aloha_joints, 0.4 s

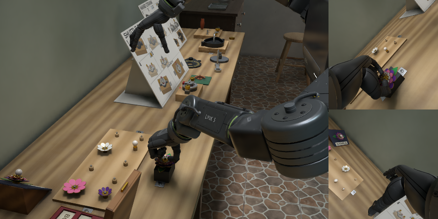R joints 119 26 -111 100 77 -67 78, 566 -56 270, 0 0 -100, 100 0 0, 81, tips 13 -10 103, 18 89 104, 3 90 105, -11 90 102, -24 88 86. L joints 74 60 -99 117 43 -45 56, 486 172 47, -2 -8 -100, -93 37 -1, 8, tips 14 -24 90, 15 -53 91, 5 -37 57, -8 -34 51, -18 -34 47. Torso joints 706. Base. Camera 375 938 582, 13 -88 -45, -99 -15 1
[1.286, 1.039, -1.721, 2.043, 0.749, -0.779, 0.980, 0.10, 0.014, -0.024, 0.090, 0.015, -0.053, 0.091, 0.005, -0.037, 0.057, -0.008, -0.034, 0.051, -0.018, -0.034, 0.047, 2.069, 0.462, -1.946, 1.750, 1.346, -1.168, 1.359, 1.00, 0.013, -0.010, 0.103, 0.018, 0.089, 0.104, 0.003, 0.090, 0.105, -0.011, 0.090, 0.102, -0.024, 0.088, 0.086, 0.706, 0.000, 0.000, 0.000]

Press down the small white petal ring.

[1.285, 1.039, -1.722, 2.041, 0.748, -0.779, 0.980, 0.14, 0.014, -0.021, 0.091, 0.015, -0.055, 0.091, 0.005, -0.037, 0.057, -0.008, -0.035, 0.051, -0.018, -0.034, 0.047, 2.069, 0.461, -1.946, 1.749, 1.346, -1.168, 1.359, 1.00, 0.013, -0.010, 0.103, 0.018, 0.089, 0.104, 0.003, 0.090, 0.105, -0.011, 0.090, 0.102, -0.024, 0.088, 0.086, 0.706, 0.000, 0.000, 0.000]
